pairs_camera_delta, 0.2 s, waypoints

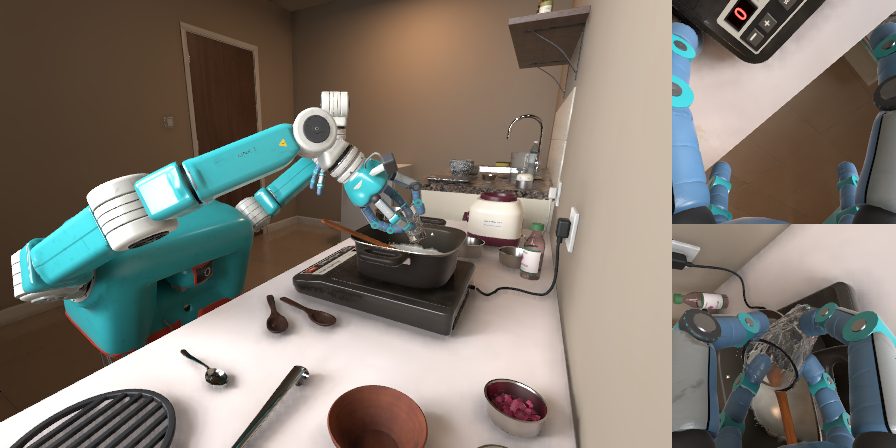R 125 -10 560, 76 61 21, -63 63 44, 32, tips 0 -22 122, 23 0 122, 0 23 122, -23 0 122. L -4 -101 900, 0 97 25, -51 22 -83, 126, tips 0 73 123, 73 0 123, 0 -73 123, -73 0 123. Camera 360, 0 -97 -25

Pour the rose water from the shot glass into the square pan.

R: position x=+14 y=-16 z=+79 rotation rx=-4.7 ry=-4.3 rz=-3.2 grip=-14 thumb thumb_x=+0 thumb_y=+6 thumb_z=-3 index index_x=-14 index_y=+4 index_z=-5 middle middle_x=+4 middle_y=-13 middle_z=-6 ring ring_x=+10 ring_y=+4 ring_z=-4 | L: position x=+1 y=+1 z=+0 rotation rx=+0.0 ry=-0.1 rz=+0.0
